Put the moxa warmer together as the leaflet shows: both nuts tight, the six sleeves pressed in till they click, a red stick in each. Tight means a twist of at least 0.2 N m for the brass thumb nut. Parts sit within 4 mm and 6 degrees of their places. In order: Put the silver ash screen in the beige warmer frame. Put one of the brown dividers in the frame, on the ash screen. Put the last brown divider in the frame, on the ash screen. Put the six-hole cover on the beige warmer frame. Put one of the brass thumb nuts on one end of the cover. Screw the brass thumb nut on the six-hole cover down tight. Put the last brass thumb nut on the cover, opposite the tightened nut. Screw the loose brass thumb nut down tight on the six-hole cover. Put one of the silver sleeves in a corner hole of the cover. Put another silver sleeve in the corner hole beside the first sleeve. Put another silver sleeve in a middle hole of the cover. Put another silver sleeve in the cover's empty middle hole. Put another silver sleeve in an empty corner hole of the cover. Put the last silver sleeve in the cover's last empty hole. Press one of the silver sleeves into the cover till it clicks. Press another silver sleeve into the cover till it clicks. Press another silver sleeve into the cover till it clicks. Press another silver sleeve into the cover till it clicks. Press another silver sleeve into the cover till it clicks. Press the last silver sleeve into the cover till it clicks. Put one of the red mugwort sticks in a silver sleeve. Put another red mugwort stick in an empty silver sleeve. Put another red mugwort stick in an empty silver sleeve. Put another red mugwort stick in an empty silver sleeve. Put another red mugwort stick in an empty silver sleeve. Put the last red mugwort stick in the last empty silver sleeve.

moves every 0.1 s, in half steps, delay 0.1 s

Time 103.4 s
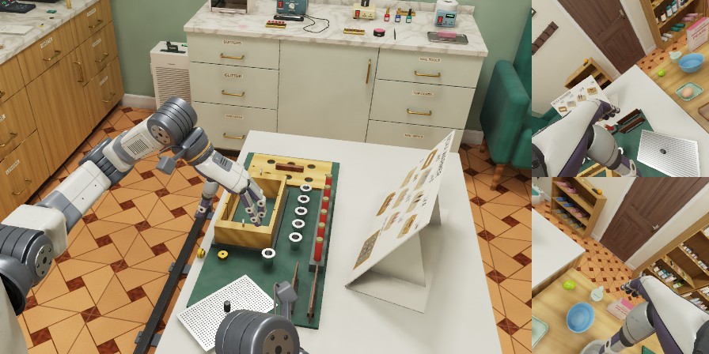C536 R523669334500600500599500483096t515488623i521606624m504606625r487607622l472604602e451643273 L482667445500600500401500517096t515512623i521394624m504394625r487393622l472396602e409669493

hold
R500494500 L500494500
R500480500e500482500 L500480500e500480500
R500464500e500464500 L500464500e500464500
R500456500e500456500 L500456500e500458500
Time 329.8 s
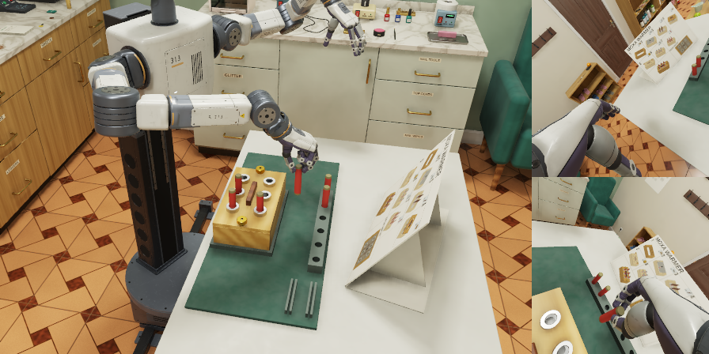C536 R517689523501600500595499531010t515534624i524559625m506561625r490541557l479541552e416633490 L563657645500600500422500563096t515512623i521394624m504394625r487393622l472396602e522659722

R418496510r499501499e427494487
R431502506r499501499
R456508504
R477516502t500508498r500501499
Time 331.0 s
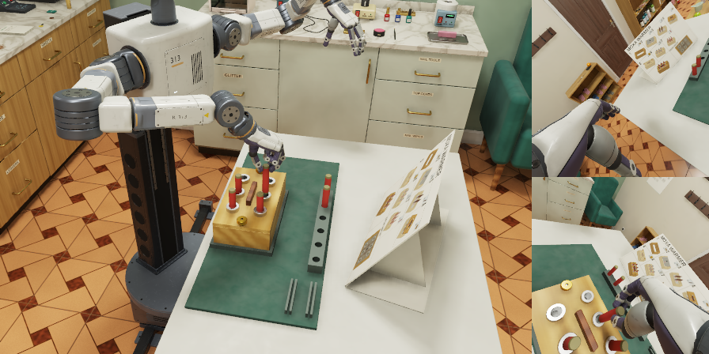C536 R501692525500600500595500532011t515534624i523559625m506561625r490543556l478541551e402634487 L563657645500600500422500562096t515512623i521394624m504394625r487393622l472396602e522659722

R499512504
R500516500
R500516500
R500514500
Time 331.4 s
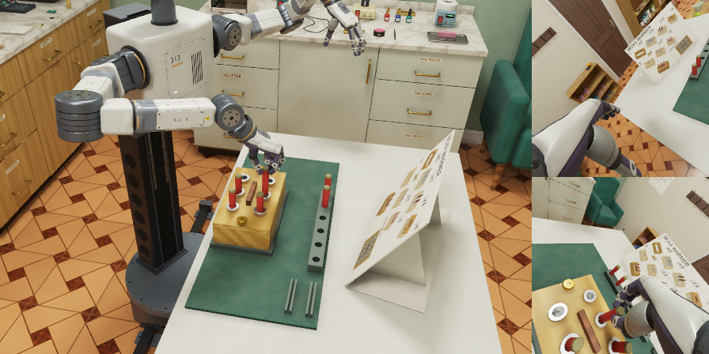C536 R501695525500600500595500532011t515534624i523559625m506561625r490543556l478541551e402635487 L563657645500600500422500562096t515512623i521394624m504394625r487393622l472396602e522659722

hold
hold
R500500500
hold
R500504500
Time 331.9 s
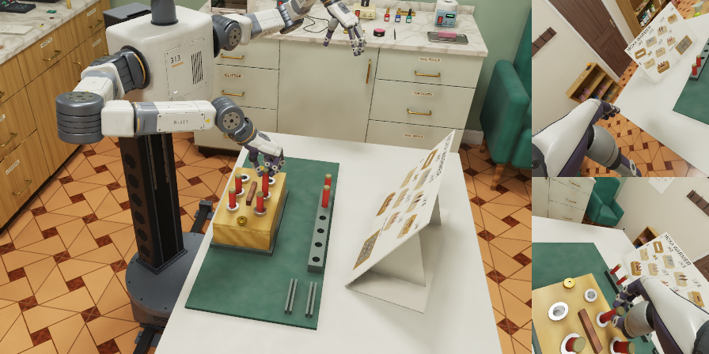C536 R501696525500600500595500532011t515534624i523559625m506561625r490543556l478541551e403636487 L563657645500600500422500562096t515512623i521394624m504394625r487393622l472396602e522659722

R500516500
R500530500
R500532500
R500526500e503502499
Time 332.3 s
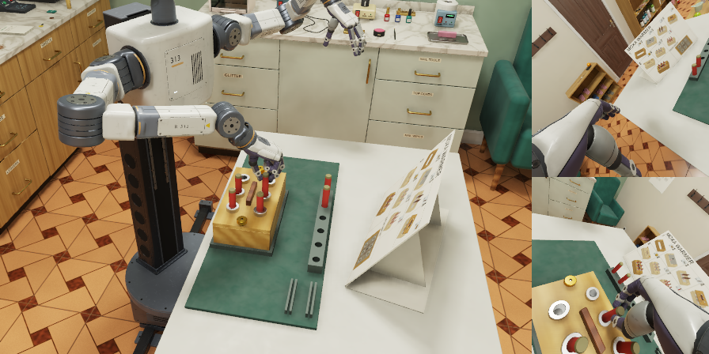C536 R501701525500600500595500532011t515534624i523559625m506561625r490543556l478541551e403638487 L563657645500600500422500562096t515512623i521394624m504394625r487393622l472396602e522659722

hold
R500502500
hold
hold
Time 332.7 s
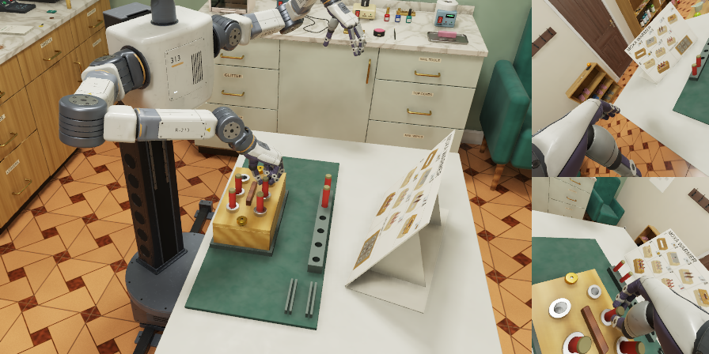C536 R501702525500600500595500532011t515534624i523559625m506561625r490543556l478541551e404637487 L563657645500600500422500562096t515512623i521394624m504394625r487393622l472396602e522659722

R500500500t499505499m500497499
R500498500t500502500i500499500m500499500
Rt500499500i500501500m500501500
R500494500t500497500i500504500m500503500
R500472500t500495500i500506500m500505500
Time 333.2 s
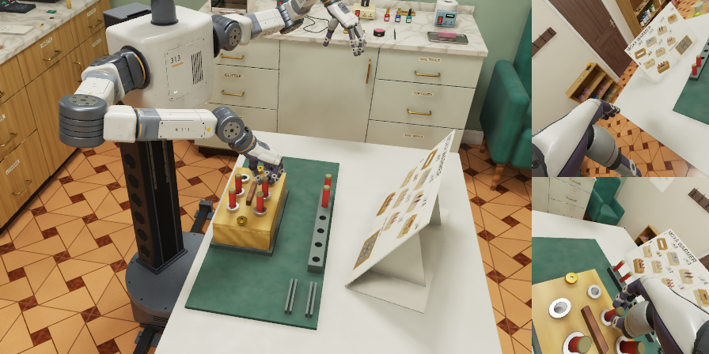C536 R501702525500600500595500532013t515533625i524559625m506562626r490543556l478541551e403637487 L563657645500600500422500562096t515512623i521394624m504394625r487393622l472396602e522659722

R503452502t500492500i500509500m500508500r500500503l500499502
R521458505t500494500m500506500r500499504l500498505
R545478508m500503500r500498507l500499504
R572494515r500499504
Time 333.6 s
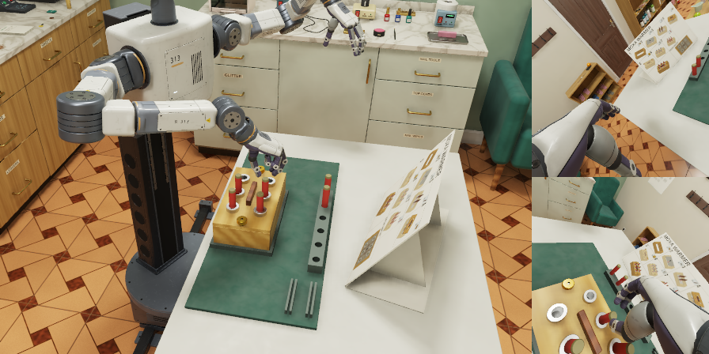C536 R502695526500600500595500532027t515526624i523568625m506569626r490542558l478540553e404635487 L562656645500600500422500563096t515512623i521394624m504394625r487393622l472396602e522659722

R591502518r500500504l500500502e592492521
R600510519r500500502
R600514519r500500502
R596522519r500500502l501500502
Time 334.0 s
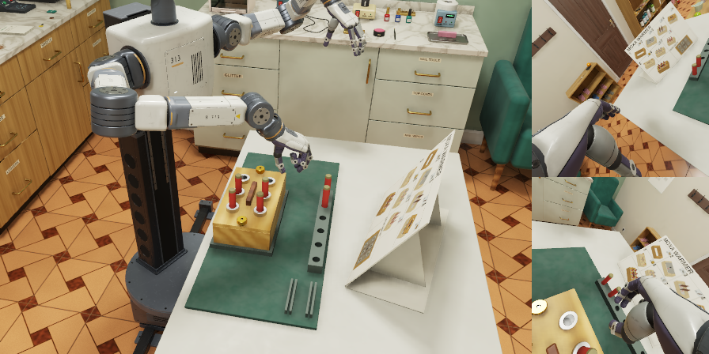C536 R521695529500600500595500533029t515525624i523569625m506569626r490541564l478540557e422634491 L563657645500600500422500562096t515512623i521394624m504394625r487393622l472396602e522659722

R590528517r500500502
R575542514
R555548511499502497500r500499501l500500501e551526527
R531542504l500499501
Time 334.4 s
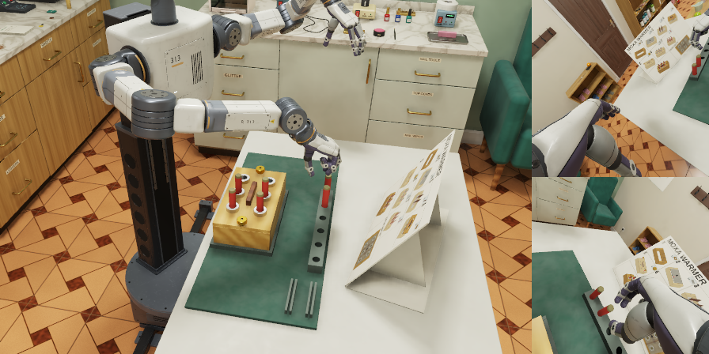C536 R541703533499600501595500532029t515525624i523569625m506569626r490541566l479540559e443641500 L563657645500600500422500562096t515512623i521394624m504394625r487393622l472396602e522659722

R512530501
R503520499
R500512500
R500506500
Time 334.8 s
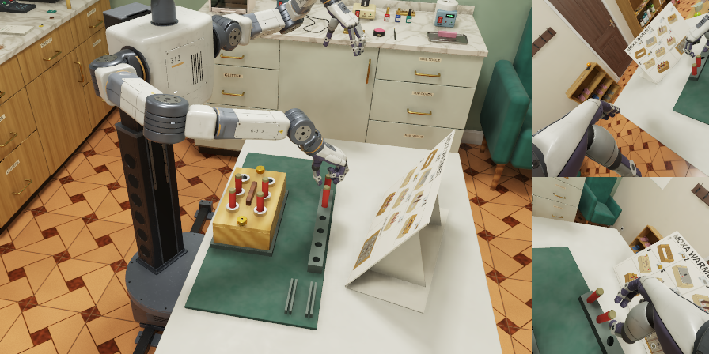C536 R544709534501600500595499532029t515525624i523569625m506569626r490540566l478539559e445644501 L563656645500600500422500562096t515512623i521394624m504394625r487393622l472396602e522659722

hold
hold
R498516499499500502500
R497530501
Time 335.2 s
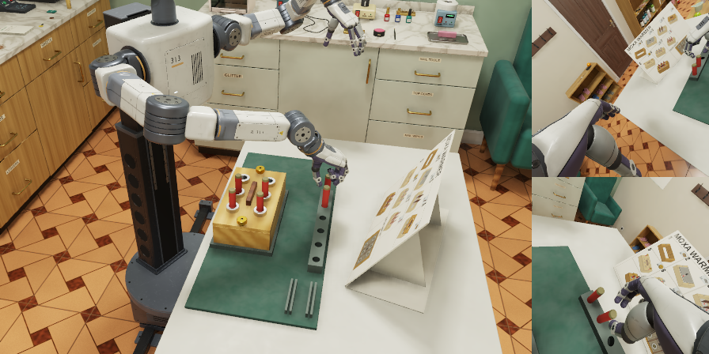C536 R544709534501600500595499532029t515525624i523569625m506569626r490540566l478539559e445644501 L563657645500600500422500562096t515512623i521394624m504394625r487393622l472396602e522659722

R499532502
R500524500
R498514499
hold
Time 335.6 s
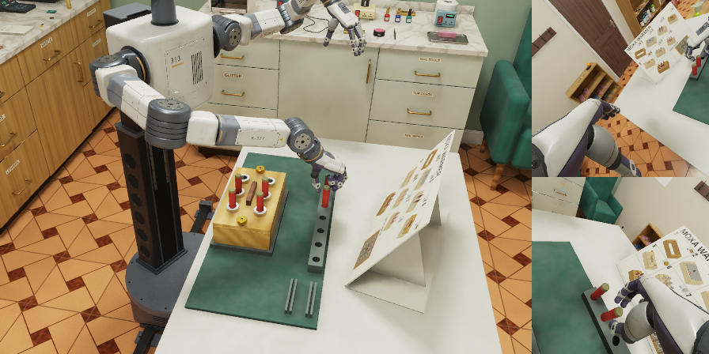C536 R544715534500600500595500532029t515525624i523569625m506569626r490540566l478539559e445647501 L563657645500600500422500562096t515512623i521394624m504394625r487393622l472396602e522659722

R500500500
hold
Rt500506500i500495501m500494500
Rt500511500i500489501
Rt500505500i500490500m500494500
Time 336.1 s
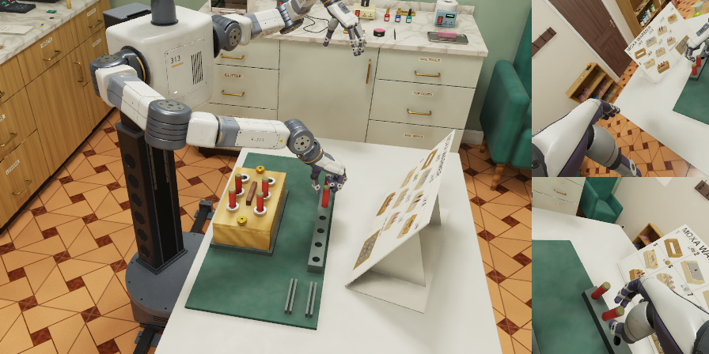C536 R544716534500600500595500532024t515527624i524567626m506566626r490540566l478539559e445647501 L563657645500600500422500562096t515512623i521394624m504394625r487393622l472396602e522659722

Rt500504500m500494499
Rt500502499i500497499m500497499
Rt501507498i500496499m500497499r500500498l500500499
Rt501511496i499495498m500496498r500500497l501500497
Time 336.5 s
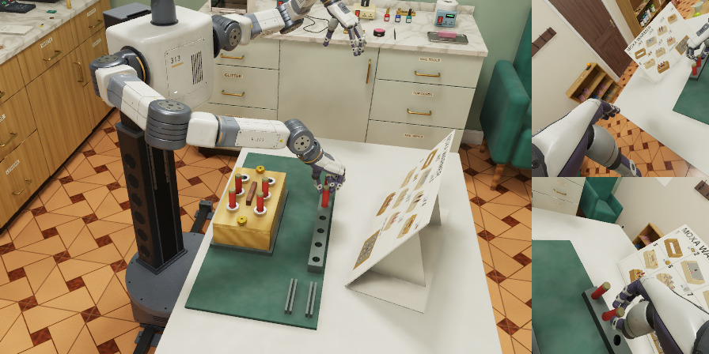C536 R544716534500600500595500532012t515532624i524558625m506561625r490540566l478539559e445647501 L563657645500600500422500562096t515512623i521394624m504394625r487393622l472396602e522659722

Rt501511497i499495498m500495498
R500496500t501506498i499497499m500496498r500500497l501501497
R500470500r500500497l501501497e496478499
R497442501500498500500e494464498
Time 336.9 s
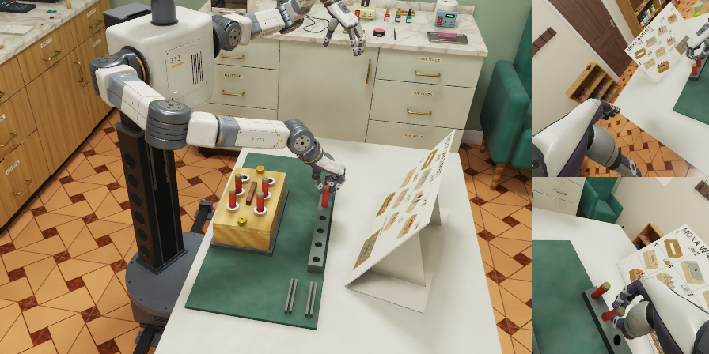C536 R544715534500600500595500532010t515534624i524558625m506561625r490540563l479539556e445646501 L563657645500600500422500562096t515512623i521394624m504394625r487393622l472396602e522659722

R482420502500496500500t500506499r500500497l500500498
R464412507500492500500r500500497l500500498
R440418510500490500500
R421436514500488500500t500508498i499496499r500501498l500501498e437462472
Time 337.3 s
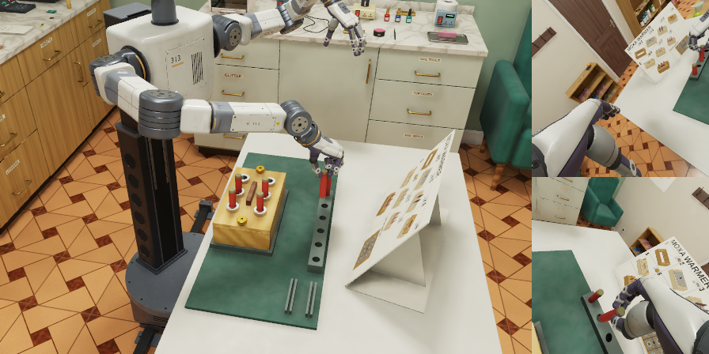C536 R538698535500600500593500536011t515533624i523557625m506561625r490540559l479540553e438637498 L563657645500600500422500562096t515512623i521394624m504394625r487393622l472396602e522659722

R408454515502488501500t500509497m500496498e428468471
R401466518502486501500t501510497i499495498m500495498r500501498e422478472
R398478519502486501500r499501499l500501499e423490475
R396486519501486503500r499501499e417494476
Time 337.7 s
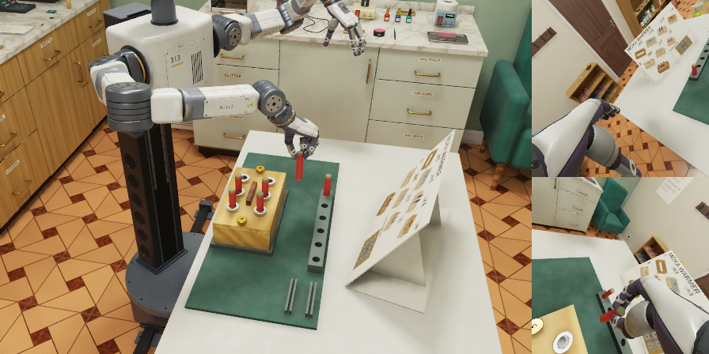C536 R518688538501600500590499544010t515534624i523557625m506561625r490541557l479541552e421631491 L563657645500600500422500563096t515512623i521394624m504394625r487393622l472396602e522659722

R396492519501486503500e418502479
R397498520502488501500e417504483
R406504519502490501500r500502499
R420512516502492501500
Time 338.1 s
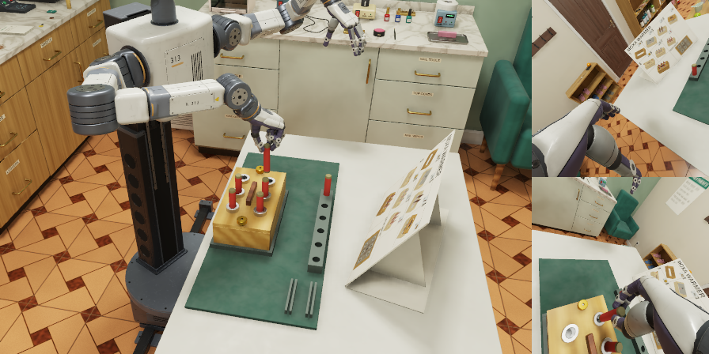C536 R496686543501600500585499552010t515534624i523557625m506561625r490542557l478542551e403632488 L563657645500600500422500562096t515512623i521394624m504394625r487393622l472396602e522659722

R450520510
R478524504499498502500
R492518502499498502500t501508498i500497499m499496499
R496512502t501506498
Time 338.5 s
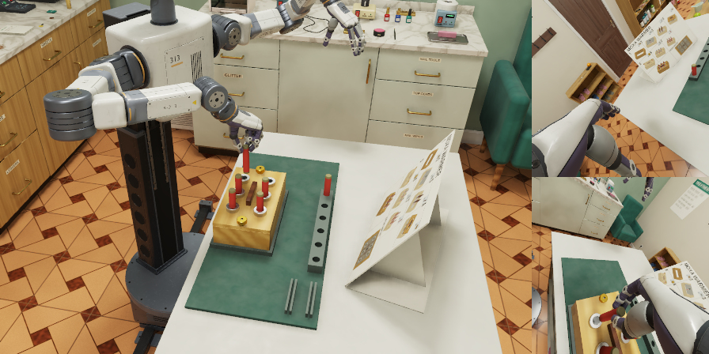C536 R487690544500600500584500555010t515534624i523557625m506561625r490543556l478542551e398635487 L563657645500600500422500562096t515512623i521394624m504394625r487393622l472396602e522659722

R497506501
hold
Rt500506498
hold
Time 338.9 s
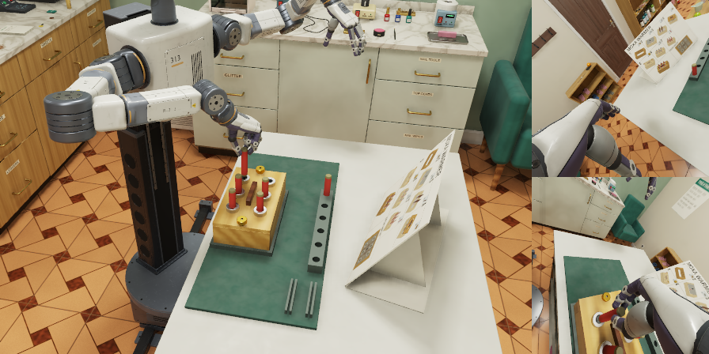C536 R486692544500600500583500555010t515534624i524557625m506561625r490543556l478542551e397635487 L563657645500600500422500562096t515512623i521394624m504394625r487393622l472396602e522659722

hold
R500504500
R499508502
R499512502
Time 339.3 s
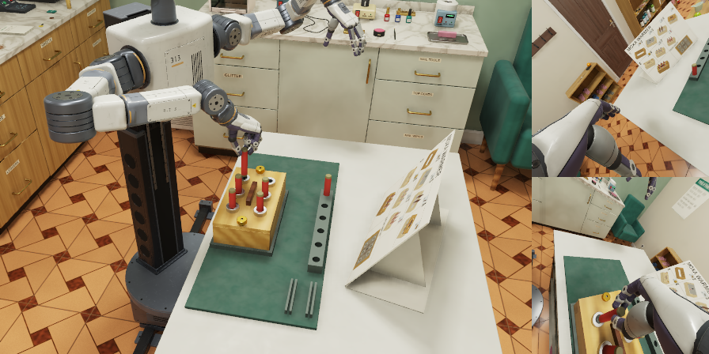C536 R486692544500600500583500555010t515534624i524557625m506561625r490543556l478542551e398635487 L563657645500600500422500562096t515512623i521394624m504394625r487393622l472396602e522659722

R500516500
R500518500
R500514500
R500508500
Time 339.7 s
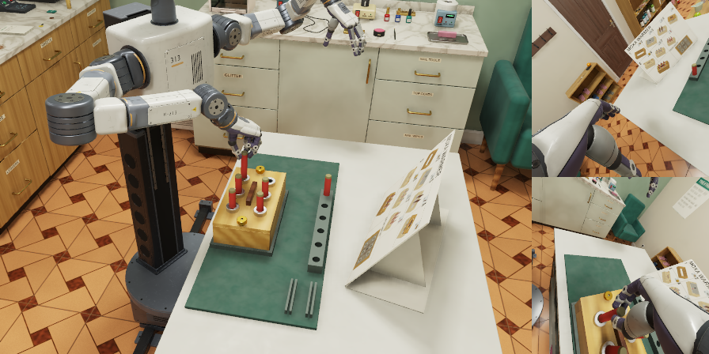C536 R486695545500600500583500555010t515534624i524557625m506561625r490543556l478542551e398637487 L563657645500600500422500562096t515512623i521394624m504394625r487393622l472396602e522659722

hold
hold
hold
R500516500
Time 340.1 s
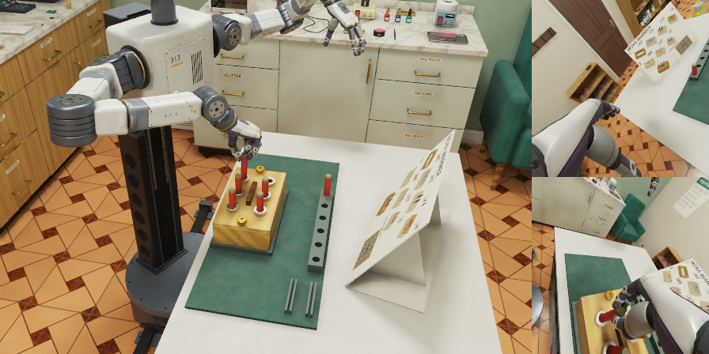C536 R486696545500600500583500555010t515534624i524557625m506561625r490543556l478542551e398637487 L563657645500600500422500562096t515512623i521394624m504394625r487393622l472396602e522659722

R500532500e507510500
R500534500e506508499
R500524500e503506499
R499512502
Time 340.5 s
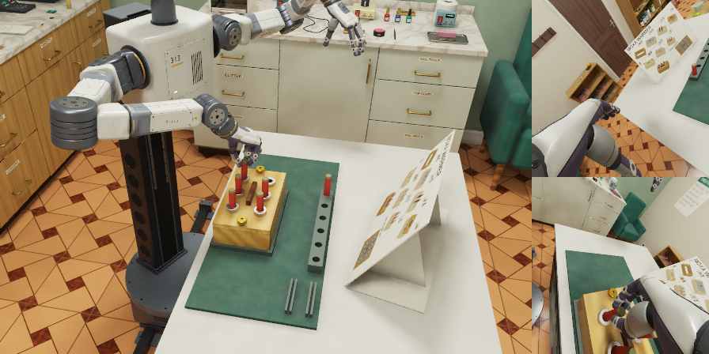C536 R486702545500600500583500555010t515534624i524557625m506561625r490543556l478542551e399639486 L563657645500600500422500563096t515512623i521394624m504394625r487393622l472396602e522659722

R499504502500498500500
R500500500
hold
Rt500505499i499498500m500497499
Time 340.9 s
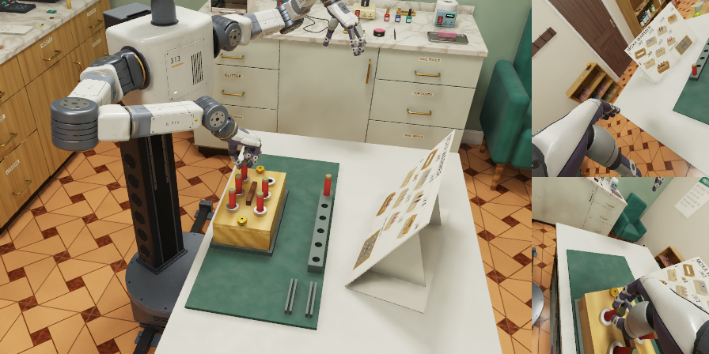C536 R486703545500600500583500556010t515534624i524557625m506561625r490543556l478542551e399639486 L563657645500600500422500562096t515512623i521394624m504394625r487393622l472396602e522659722

Rt500502500i500499500m500499500
R500498500t500499500i500501500m500501500
R500496500t500497500i500503500m500503500
R500492500t500495500i500506500m500505500
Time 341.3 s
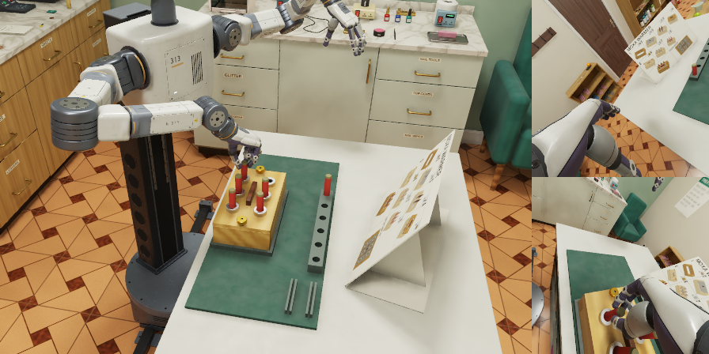C536 R486702545500600500583500556013t514532624i524558625m506562625r490543556l478542551e399639486 L563657645500600500422500562096t515512623i521394624m504394625r487393622l472396602e522659722

R500472500t500492500i500511500m500508500r500498503l500500503
R504452501t500494500i500509500m500505500r500499503l500499503
R526460501r500498507l501498506
R554480502t501499500m501500500r500500504l500499504
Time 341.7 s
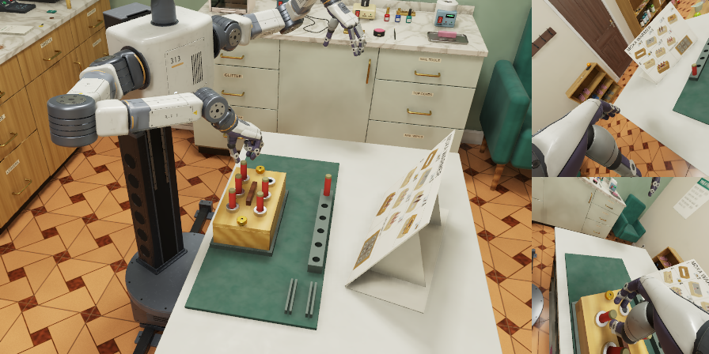C536 R488695545500600500583500556028t514525624i524568625m506569625r490542560l478540554e400636487 L562656645500600500422500563096t515512623i521394624m504394625r487393622l472396602e522659722

R583494503r500499503l500500503e575486510
R601502503r500500502l500500502
R608504505r500500502
R606508506r500500502
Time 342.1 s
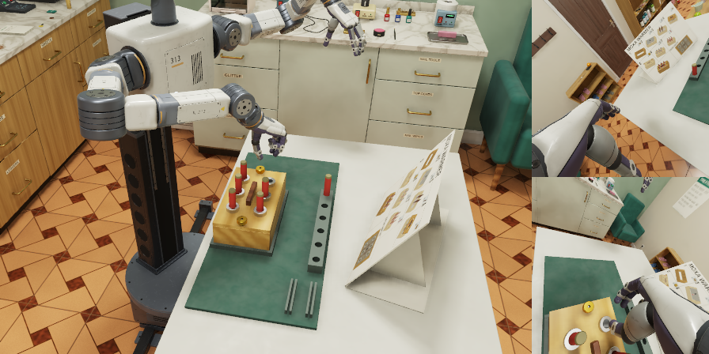C536 R508695546499600500583500556029t515525624i524569625m507569625r490541564l478540558e419635490 L563657645500600500422500562096t515512623i521394624m504394625r487393622l472396602e522659722

R605510505r500500502l500500501
R606514504e589514536
R606520504r500499501
R601528503l501499501
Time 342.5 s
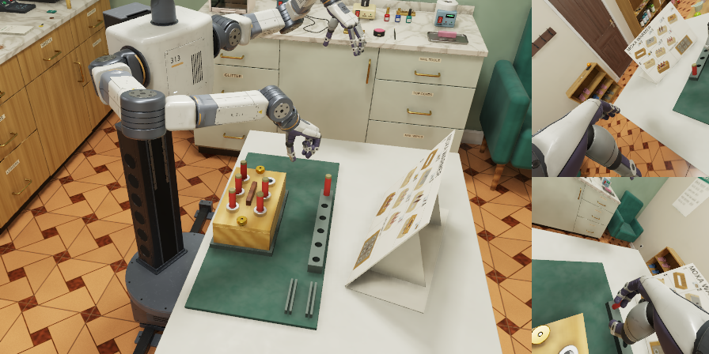C536 R531697547499600500583500556029t515525624i524569625m507569625r490541566l478540559e439639498 L563656645500600500422500562096t515512623i521394624m504394625r487393622l472396602e522659722

R586540505
R567544501499502497500
R539540500
R516532498
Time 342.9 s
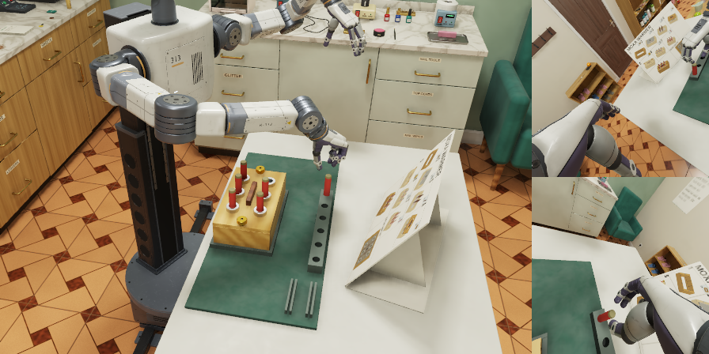C536 R546706547500600501583500555029t515525624i524569625m507569625r490540566l479539560e451647505 L563657645500600500422500562096t515512623i521394624m504394625r487393622l472396602e522659722

R504524498
R503514499
Re505494503
R500502500
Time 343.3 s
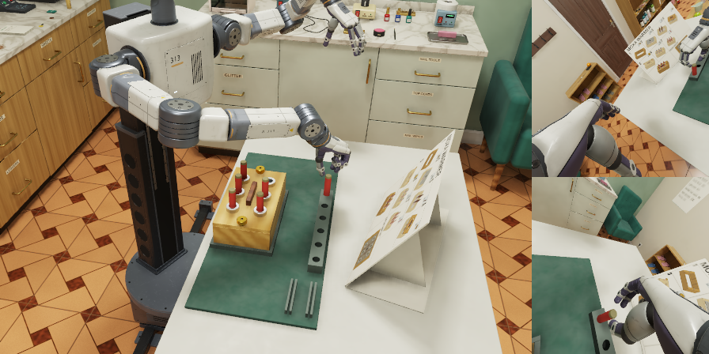C536 R547709547500600500583500555029t515525624i524569625m507569625r490540566l479539560e451648506 L563657645500600500422500562096t515512623i521394624m504394625r487393622l472396602e522659722

hold
hold
hold
hold
R500516500
